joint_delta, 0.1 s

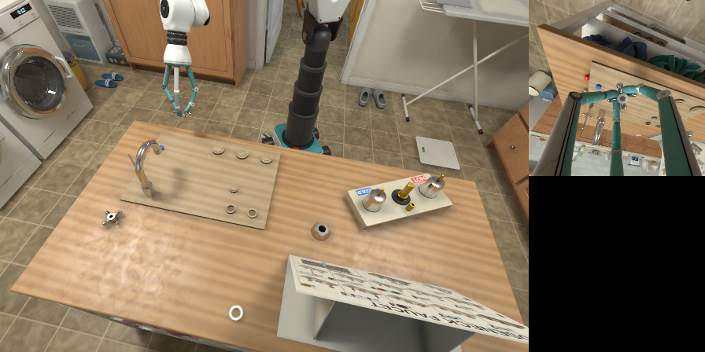R joints 75 131 -113 135 44 -37 -25, 244 -629 100, 44 -21 -87, 62 78 12, 12, tips 0 -4 198, 16 9 199, -13 7 199. Torso joints 427. Base. Camera 981 -606 698, -54 22 -81, 32 95 5

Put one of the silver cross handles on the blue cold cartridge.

R437534625536615482455488t500507497i486492495m514494495
